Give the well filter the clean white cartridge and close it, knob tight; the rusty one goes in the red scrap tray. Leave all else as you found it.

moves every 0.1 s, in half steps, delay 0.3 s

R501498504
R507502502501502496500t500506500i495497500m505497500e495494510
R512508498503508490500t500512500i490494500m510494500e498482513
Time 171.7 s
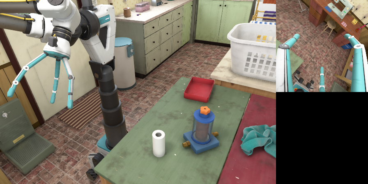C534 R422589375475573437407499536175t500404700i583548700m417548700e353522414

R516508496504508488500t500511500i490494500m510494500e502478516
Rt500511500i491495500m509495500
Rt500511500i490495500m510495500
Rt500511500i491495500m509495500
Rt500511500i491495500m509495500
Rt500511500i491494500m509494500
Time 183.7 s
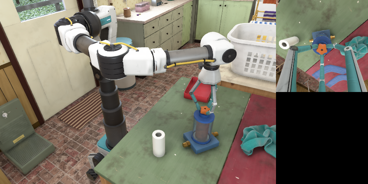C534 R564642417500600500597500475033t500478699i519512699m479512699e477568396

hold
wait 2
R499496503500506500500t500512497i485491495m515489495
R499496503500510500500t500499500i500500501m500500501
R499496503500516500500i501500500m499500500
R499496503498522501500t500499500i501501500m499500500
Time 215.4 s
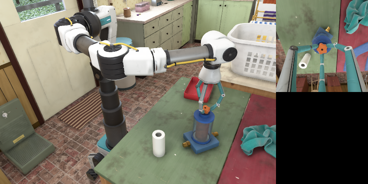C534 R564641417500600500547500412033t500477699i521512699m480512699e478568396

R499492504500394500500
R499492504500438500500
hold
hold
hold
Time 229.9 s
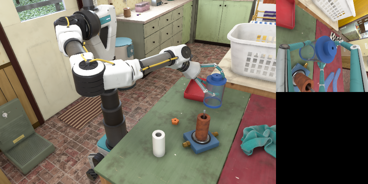C534 R586634451578560516547460421086t500449698i538522698m454526699e460577386

R513604529t499537493
R505584515t499538493
R501562508t499538493
R499542504t499538494i465480492m550469485
R497530503t499538494
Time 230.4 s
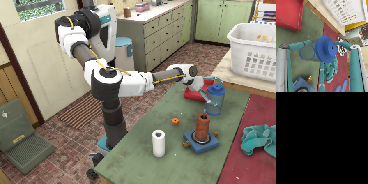C534 R593657462576560523554460426086t500449698i538522698m454526699e468588394

R499516503t499538494i466480492
Rt499537494
Rt499537493
Rt499537493
Rt499537493i466480492
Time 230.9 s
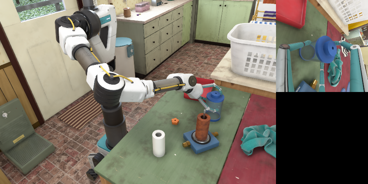C534 R593667463577560523554460426086t500449698i539522698m454526699e469594396

Rt499537493
Rt499519498i482490498m526483496
R499496504t500499500i500500501m500499500
Rm499500500
Rt500499500i501500500m499500500
R499496503t500499500m500501500
Rt500498500i502501500m499501500
Rt500492501i511506500m494504500
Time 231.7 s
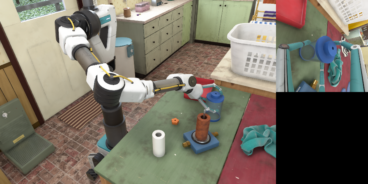C534 R593667463577560523554460426091t500447698i541524699m451528699e469594396

Rt500488501i515509500m489506500
Rt500488501i515508500m489506500
Rt500493500m494503500
Ri504502500m499500500
hold
hold
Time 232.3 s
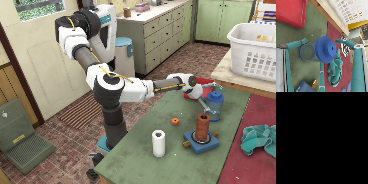C534 R593667463577560523554460426120t500434699i556532699m441534700e469594396

Rm501500500
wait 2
R490488502
R480478499
R468464494
R458456490
R446440486
R431428480
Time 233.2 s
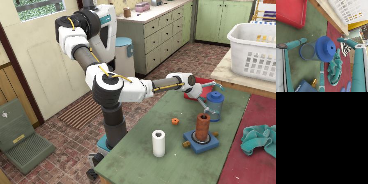C534 R591665462577560523554460426125t500431699i560534699m440535700e468594395

R416420475502502499500
R403422467504506501500
R395444457513516500500
R392468448519526500500e373500461
R394488443525534499500
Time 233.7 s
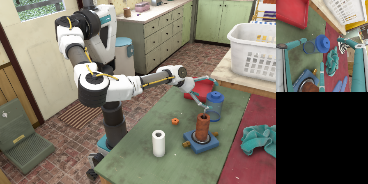C534 R579653458577560523553460425125t500431699i560534699m440535700e458588388

R401496438527538499500
R414500433529540498500
R426502425529540498500
R442502415529540498500
R455502404530540500500
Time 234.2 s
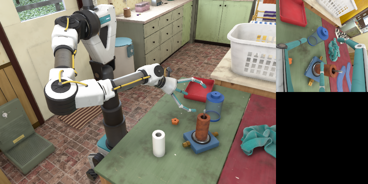C534 R559647446581557516537472412125t500431699i560534699m440535700e434588380

R468502395527538499500
R480502392525536499500e437478497
R491502403521530499500
R497500422516524498500
R500500453
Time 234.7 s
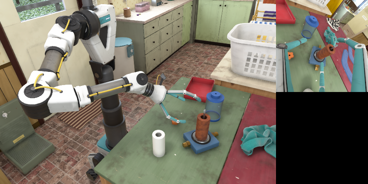C534 R549648427584554505512491401125t500431699i560534699m440535700e414590379

R500498477
R500498494502502499500
hold
hold
hold
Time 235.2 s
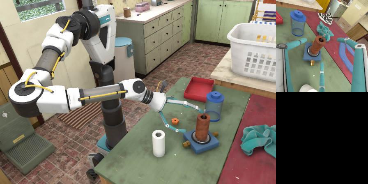C534 R548648414585553499499500400125t500431699i560534699m440535700e408587379

hold
R520518503t500506500i495497500m505497500
R542540504t500512500i490494500m510494500
R565566504t500513500i489494500m510494500
R575576503t500504500i495497500m505497500
R569572507t500516499i480489499m520488499
R555558510t500502500i498499500m503498500
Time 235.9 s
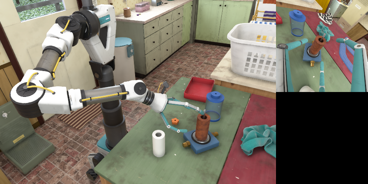C534 R551650414585553499499500400112t500438699i554531699m445531700e410589379

R535536509
Rm492505500
R506504504
hold
hold
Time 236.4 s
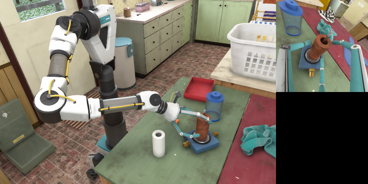C534 R563664414585553499499500400090t500448699i544526699m456525700e422598382

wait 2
Rt500505500i496497500m505497500
hold
Rt500505500i495498500
Rt500505500i495498500m504498500
Rt500505500i496498500m504498500
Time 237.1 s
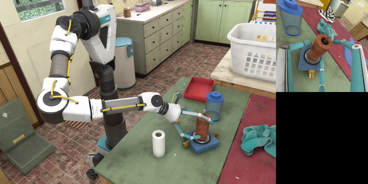C534 R564664414585553499499500400089t500449699i545525699m456525699e423599383

Rt500505500i496497500m504498500
Rt500505500i496497500m504497500
Rt500505500i496498500m504497500
Rt500499500i496498500m504498500
Rt500499500i496498500m504498500
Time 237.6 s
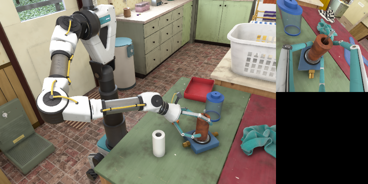C534 R564664414585553499499500400075t500456699i538522699m462522699e423599383

Ri496498500m504498500
Ri496498500m504498500
Ri496497500m504498500
Ri496497500m499500500
Ri496497500m499500500
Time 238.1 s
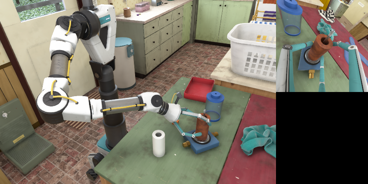C534 R564664414585553499499500400066t500456700i532519699m467519699e423599383

Rt500506500i494497499m507496499
Rt500515498i484491496m518489496
Rt500523495i474485491m527484492
Rt500524495i473483491m525482492
Rt500524495i477483491m519480493
Rt500522496i478482492m515479494
Rm515478494
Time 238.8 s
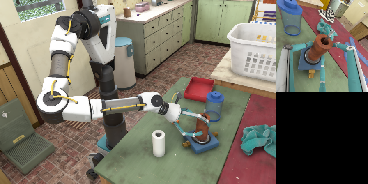C534 R564664414585553499499500400056t500458699i525517699m475519698e423599383

Ri479481492m514477494
hold
R499496504500500500500m513476494
R499486504500500506500
R502472506502500510500i480482492m512476494
R502460506501502515500
R503450508501500515500t500524495i484482493m512476494e520450484
R503432509502500510500i487481494
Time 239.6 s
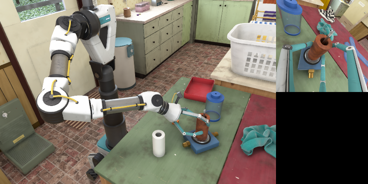C534 R564664414584554499499500400054t500457699i524515699m477518698e424598382

R503416509i489480494m513478494
R498402507
R499388503503500501500i492481495m513482494
R501374504
R499366504i493480495m512482495
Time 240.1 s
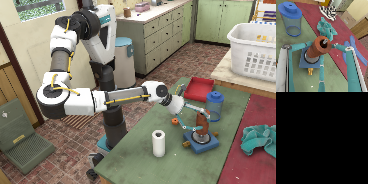C534 R564656414579561498498499400052t500455699i519514698m474513698e428590380

R499370504e493440488
R499380504i494480495m511482495e497446491
R499398504
R499420504i494480495m509482495
R499448504
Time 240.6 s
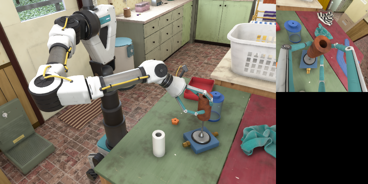C534 R564632414579562499498500400052t500454699i520513698m475513698e427580378

R499472503
hold
hold
hold
R507496531496490501500
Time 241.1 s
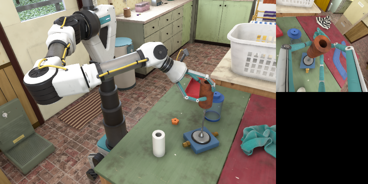C534 R564618414579562499498500400052t500454699i521512698m475513698e427574377

R516496562493482505500
R527498599488470507500
R535500619486466507500
R538506633489466506500
R537510638493470505500e589508523
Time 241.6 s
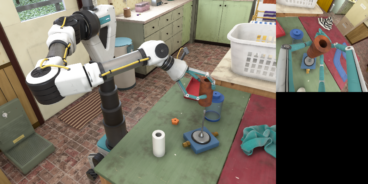C534 R565617419578563502504499400052t500454699i521512698m475513698e429574377

R536518640496474501500e589512527
R535522638498476501500e588514532
R536528640500478500500e584520533
R537530638502478499500
R534536636502478499500
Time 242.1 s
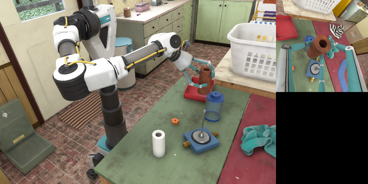C534 R572620446574566514525493403052t500454699i521512698m475513698e447575381

R536540634500476500500
R533546633500476500500
R535550632499476498500
R532556631500478500500
R533562626499478498500
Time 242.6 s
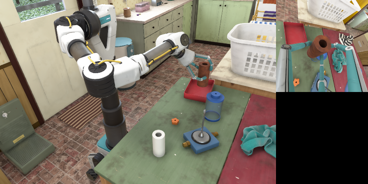C534 R579627473571566526540493408052t500454699i521512698m475513698e465580389

R532566624500480500500
R532570623500480500500
R533572620502480499500
R532576618500478500500e556538578
R529584611499478498500e549538578
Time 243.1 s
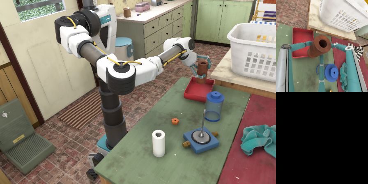C534 R586639498566566536553493416052t500454699i521512698m475513698e480587402

R526594601499478498500
R519602576i494481496m510482495
R512602551
R506588528
R500570513
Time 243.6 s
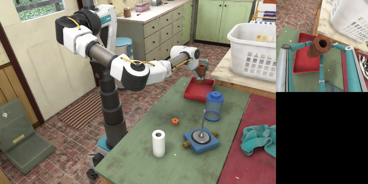C534 R592656521560566545565493424052t500454699i521512698m475513698e492595418

R500548506
R499536503500500500500
hold
R497510503
hold
